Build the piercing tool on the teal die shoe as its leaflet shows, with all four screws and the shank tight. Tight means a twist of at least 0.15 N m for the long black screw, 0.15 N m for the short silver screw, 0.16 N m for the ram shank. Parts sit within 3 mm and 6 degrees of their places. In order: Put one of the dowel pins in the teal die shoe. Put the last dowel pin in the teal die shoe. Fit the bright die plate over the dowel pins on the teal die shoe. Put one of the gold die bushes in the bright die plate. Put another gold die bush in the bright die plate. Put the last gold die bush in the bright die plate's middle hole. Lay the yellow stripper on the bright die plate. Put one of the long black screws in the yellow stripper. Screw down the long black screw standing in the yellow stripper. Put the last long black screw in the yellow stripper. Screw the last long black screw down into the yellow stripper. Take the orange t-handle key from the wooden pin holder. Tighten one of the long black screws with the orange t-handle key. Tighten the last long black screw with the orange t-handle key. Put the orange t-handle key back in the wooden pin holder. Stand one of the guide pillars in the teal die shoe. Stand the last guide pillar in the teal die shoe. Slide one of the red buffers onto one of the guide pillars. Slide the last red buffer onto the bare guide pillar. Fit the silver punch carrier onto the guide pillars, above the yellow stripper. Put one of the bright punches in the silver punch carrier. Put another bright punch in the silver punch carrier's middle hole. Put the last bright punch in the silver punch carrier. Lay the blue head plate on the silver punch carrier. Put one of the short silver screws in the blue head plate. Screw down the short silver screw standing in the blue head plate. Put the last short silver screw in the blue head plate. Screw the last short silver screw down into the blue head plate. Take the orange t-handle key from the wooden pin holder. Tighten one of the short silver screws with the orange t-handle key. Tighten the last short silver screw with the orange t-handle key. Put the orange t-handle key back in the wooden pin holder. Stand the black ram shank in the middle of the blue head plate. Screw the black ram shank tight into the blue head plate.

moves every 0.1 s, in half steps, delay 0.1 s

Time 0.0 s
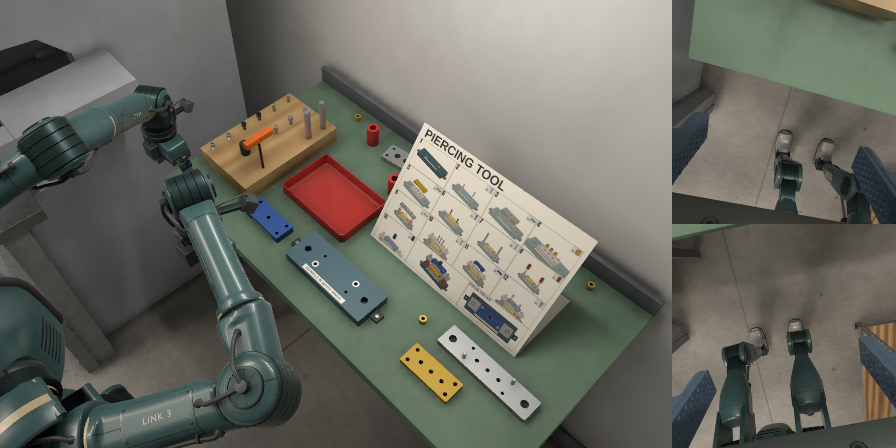C553 R440720390500600500572500430110e471676321 L398759483500600499571500430110e382670418

hold
L504490504502500498500
L513474513509500495500e492482497
L520450526515500491500e484466497
L523428536521500488500e478456494
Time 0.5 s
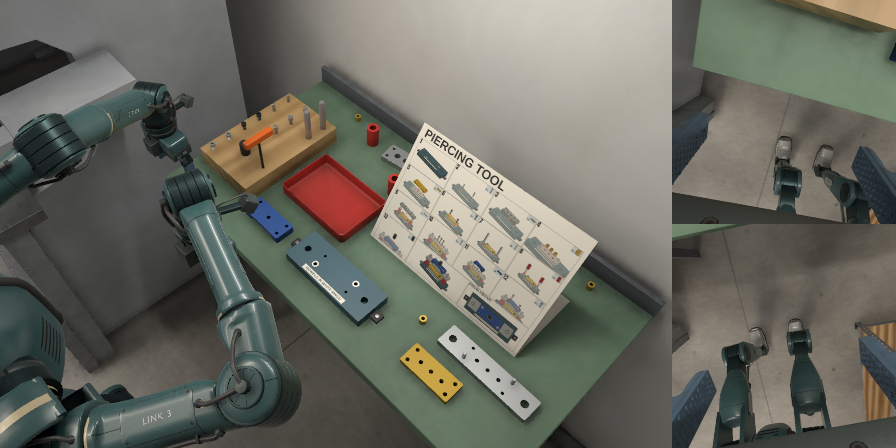C553 R440720391500600500572500430110e471676321 L401753486503600505572501430110e380666417

L523422538521500486500e477456490
L514450523513500491500e484474495
hold
L502500502
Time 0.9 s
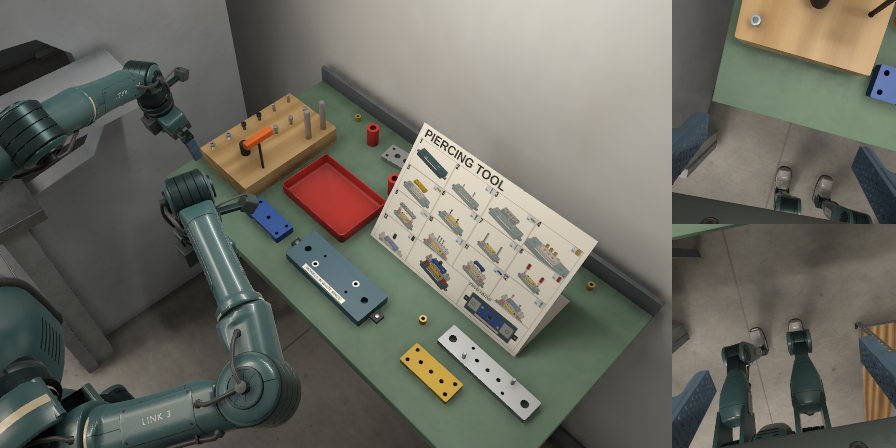C553 R440720390500600500572500430110e471676321 L404742491510598516572504430110e377660416

hold
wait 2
B501498499
B502494497
B503488494
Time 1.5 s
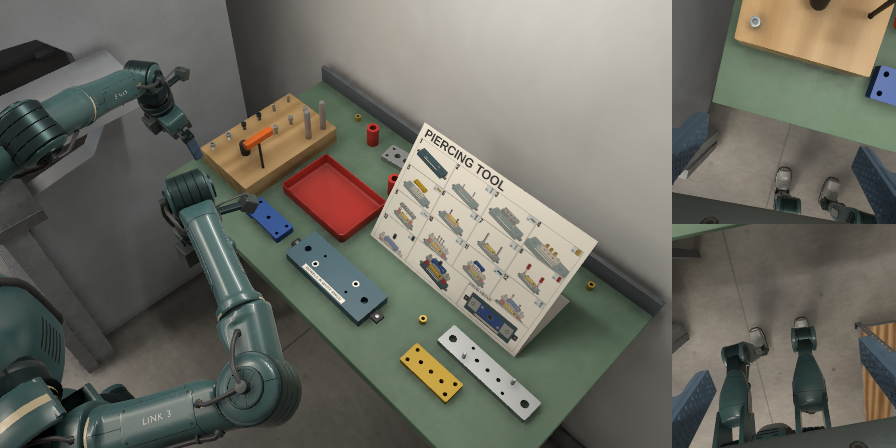C553 R441720390500600500571500430110e472676321 L405743491510598516571504430110e378660416

B505482491
L502498498502500500500 B507477489
B508472487
B509469485
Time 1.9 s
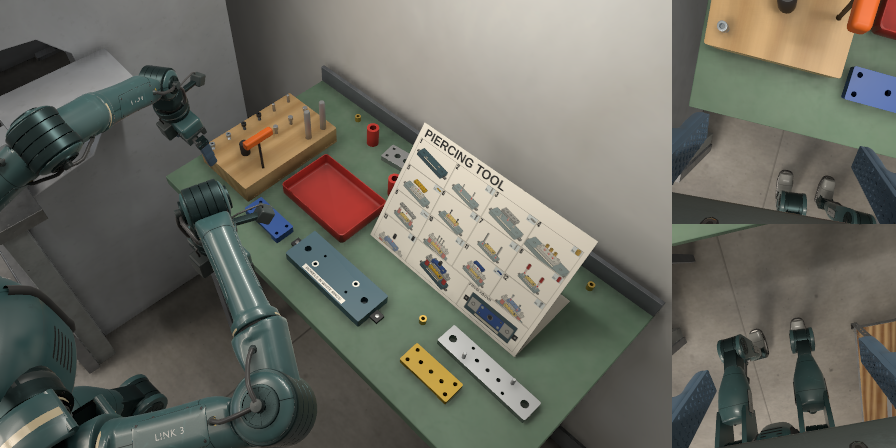C553 R450720383500600500569500428110e480676312 L417742485510598516569504428110e389660409

L500500498 B510467483
B510466483
B509466483
B509467483
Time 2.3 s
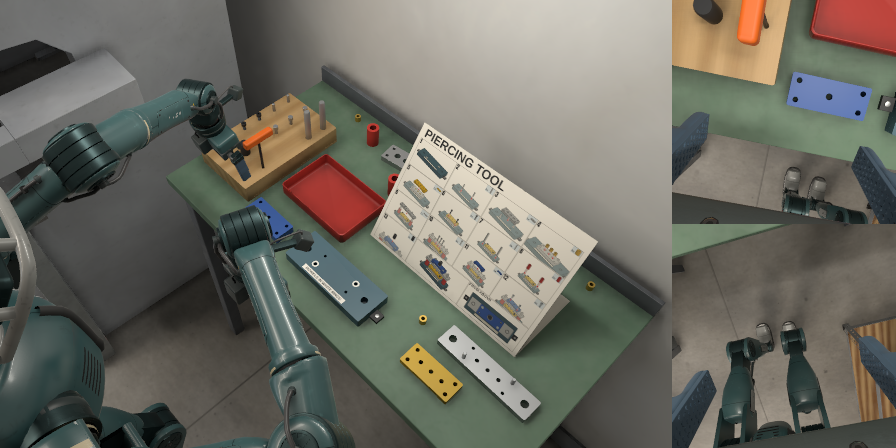C553 R466720370500600500566500425110e492676297 L438743474511598515566504425110e407660400

B509469484
B508471486
B507475488
B506481490
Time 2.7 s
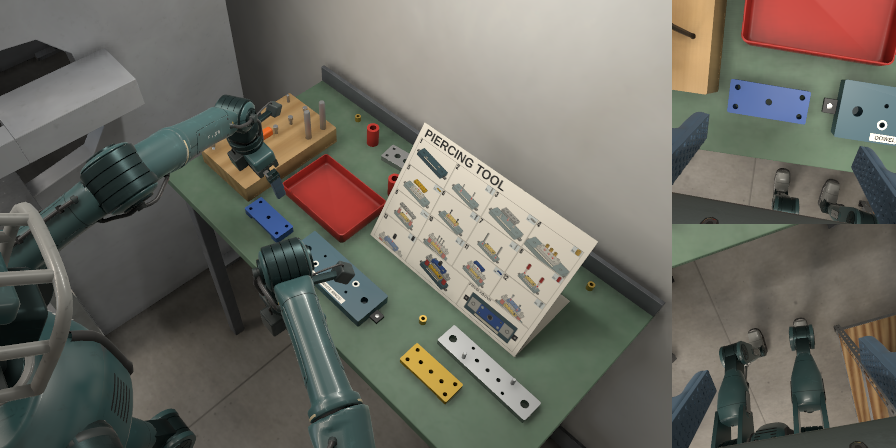C553 R480720358500600500562500421110e501676284 L457743462512598515562505422110e421660390

B504486493
B503492496
hold
hold
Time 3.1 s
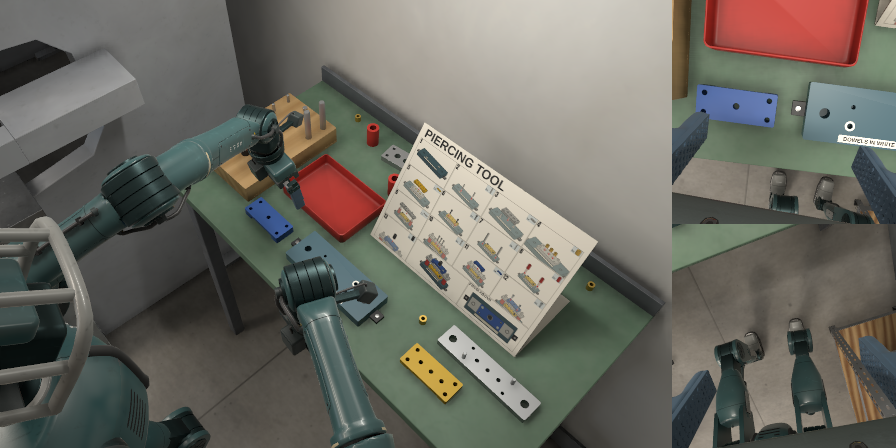C553 R485720353500600500560501420110e505676280 L464742458512598515560505420110e426660387

hold
hold
hold
hold
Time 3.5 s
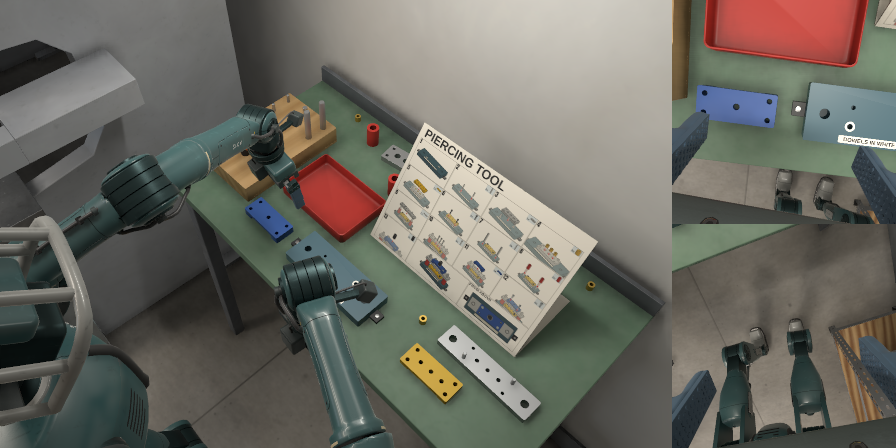C553 R484720353500600500560500420110e504676280 L463742458512598515560504420110e425660388

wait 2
L498500502
L494502503502504504500
L487506509501506506500
L483508512501508508500
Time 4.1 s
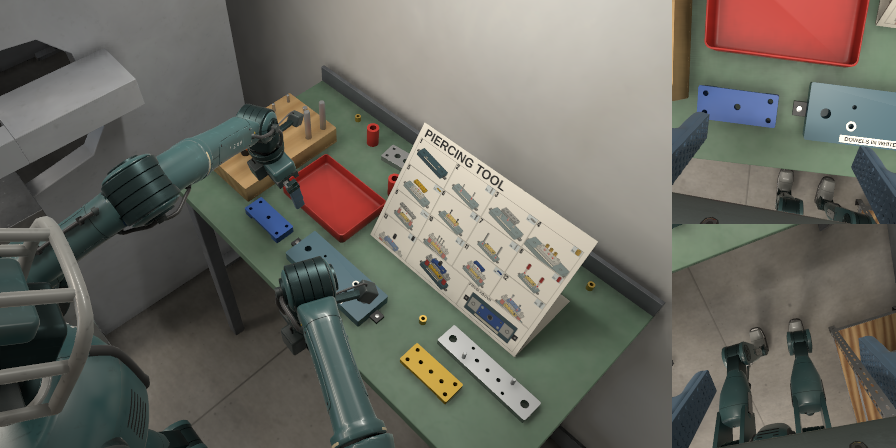C553 R485720353500600500560500420110e504676280 L463743459511598515559506419110e426660388

L474510516503512512500
L468512517503514514500
L462512521502516518500e509518507
L457514526504518522500
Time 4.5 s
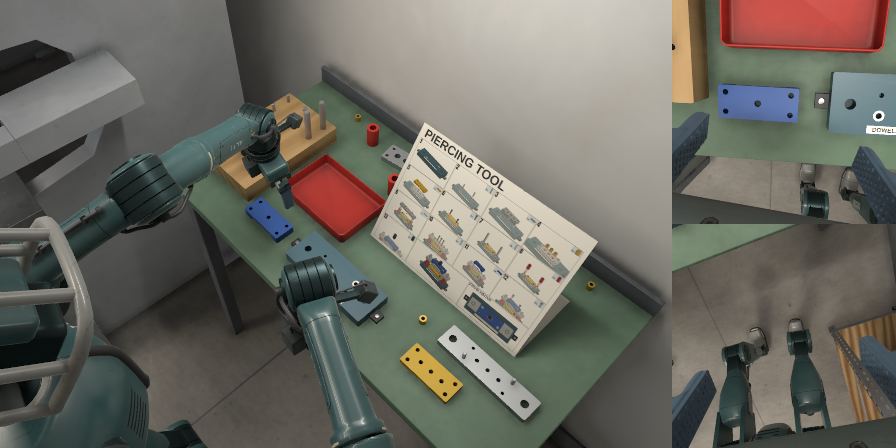C553 R485720353500600500560500420110e504676280 L456745462503599516550512414110e427663390

L451514528504522524500
L443514529501524528500
L435512530499526532500e511528515
L431510534497528534500e511532513
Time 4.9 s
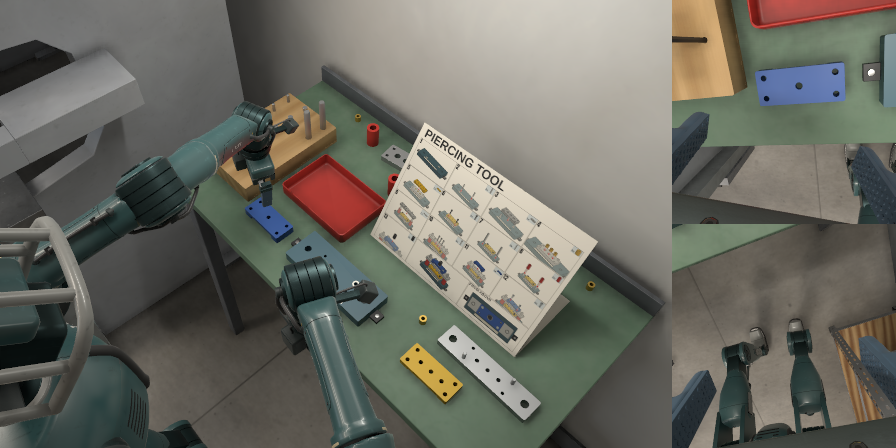C553 R485720353500600500560500420110e504676280 L445748469486597518531522407110e429668393

L427508533497530538500e511532515
L420504535494532542500e510534517
L416498534490532545500e508538517
L412492534487532549500e508540517
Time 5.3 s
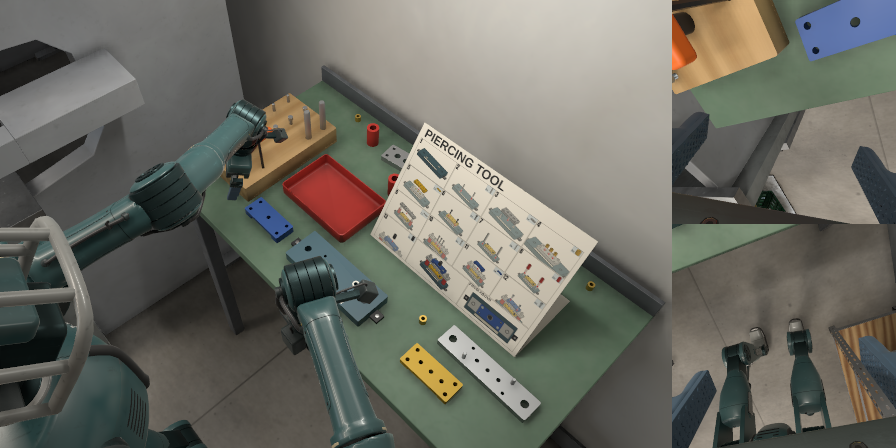C553 R485720353500600500560500420110e504676280 L427749476462590520501522403110e431675397

L410484534485534553500e509542515
L409476532481532554500e508546517
L411468530475530558500e506550517
L415460526470528562500e505552516
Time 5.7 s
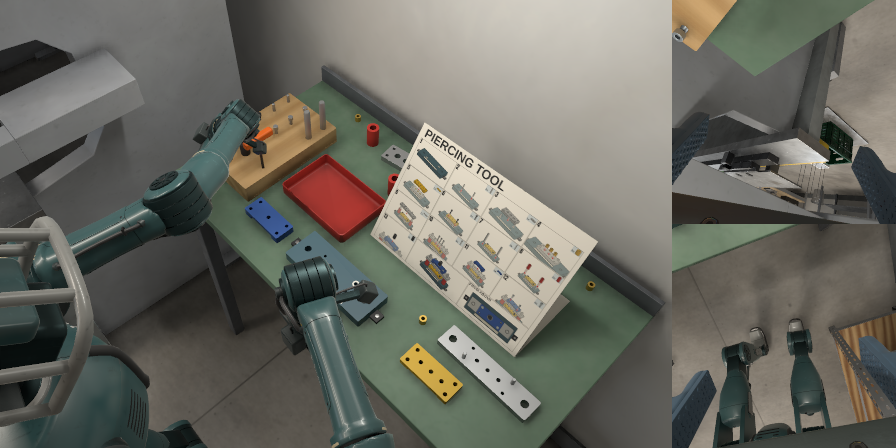C553 R485720353500600500560500420110e504676280 L407745484434572522470502405110e432685401

L419450525468526565500e503552512
L428438521464522569500e501554514
L436430516459516571500e501562516
L451424514457512572500e499564510
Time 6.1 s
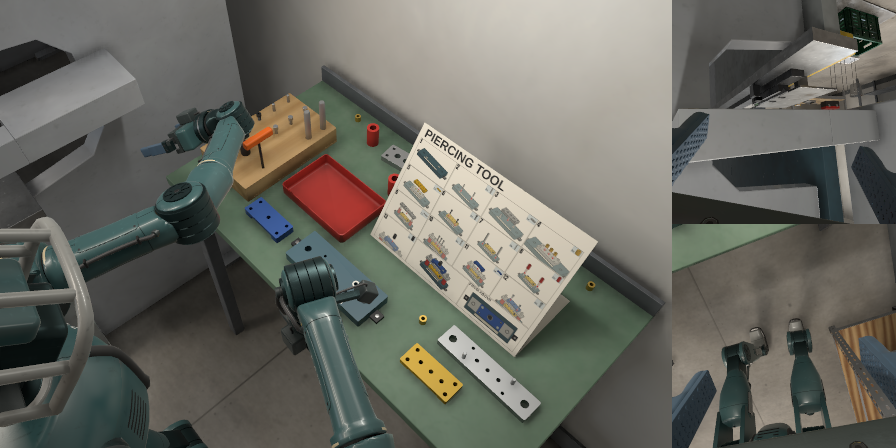C553 R485720353500600500560500420110e504676280 L390733489410538522463459417110e432697404

L467416509455506576500e495562510
L486412505453500576500e493568505
L504412500455492576500e491564507
L525414494457486574500e489564505
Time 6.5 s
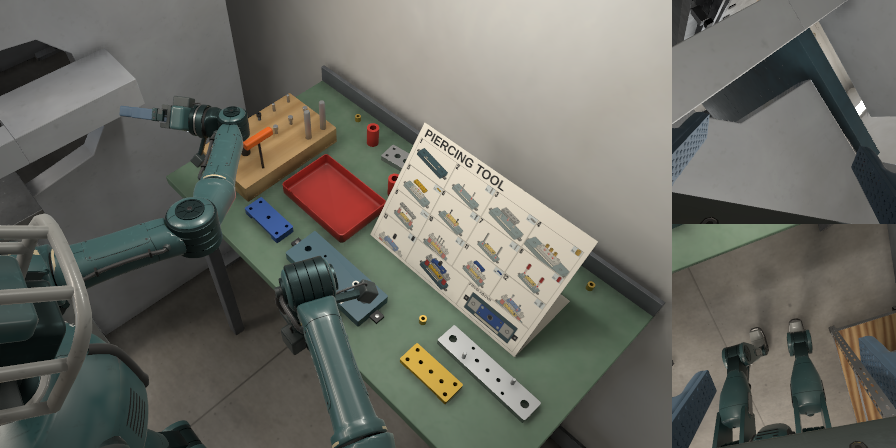C553 R485720353500600500560500420110e504676280 L384714491402490519497420440110e431711406

L545416490459480573500e486564501
L566424484464476569500e484562499
L580434479468474563500e486554497
L593444474471472556500e487548493
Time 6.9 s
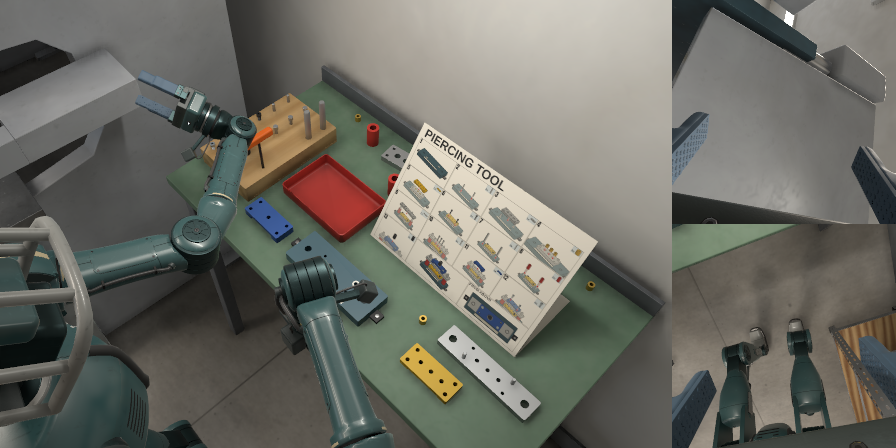C553 R484720353500600500561500420110e504676280 L394698488415449515544417465110e429721406

L603452467475470550500e487544493
L610462462478470544500e489538491
L612470458478470538500e491532489
L615476452481470534500e491530487
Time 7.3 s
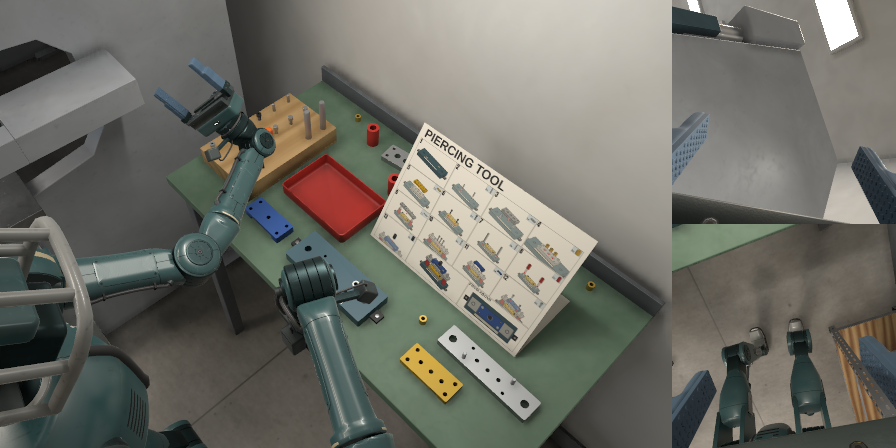C553 R485720353500600500560500420110e504676280 L416687481437423511577436494110e426731404

L616484444483470533500e491528489
L614490438487470533500e489528489
L607494434493470531500e488526495
L592496434499470530500e486524501
